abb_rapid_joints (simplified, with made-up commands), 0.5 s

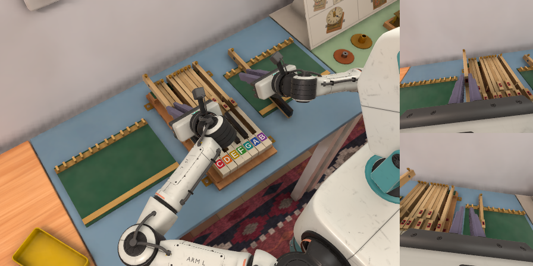R joints 56 35 -62 121 16 -94 -111, 572 -150 979, 81 -7 -59, -9 -100 0, 17. L joints 71 37 -74 116 27 -81 -109, 599 113 1000, 81 -6 -58, -7 -100 1, 13. Torso joints 354. Base. Camera 72 448 1870, 41 -33 -85, -63 -78 0
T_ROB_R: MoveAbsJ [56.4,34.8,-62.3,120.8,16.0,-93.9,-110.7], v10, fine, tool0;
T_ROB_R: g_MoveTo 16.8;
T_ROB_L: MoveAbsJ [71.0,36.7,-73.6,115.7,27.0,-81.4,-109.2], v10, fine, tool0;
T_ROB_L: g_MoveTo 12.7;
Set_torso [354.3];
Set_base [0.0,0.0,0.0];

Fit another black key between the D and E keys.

T_ROB_R: MoveAbsJ [50.4,47.8,-60.2,124.3,16.8,-84.2,-110.5], v150, fine, tool0;
T_ROB_L: MoveAbsJ [71.2,24.8,-76.6,110.6,22.8,-86.7,-105.1], v150, fine, tool0;
T_ROB_L: g_MoveTo 0.0;
Set_base [-0.3,-0.1,0.0];
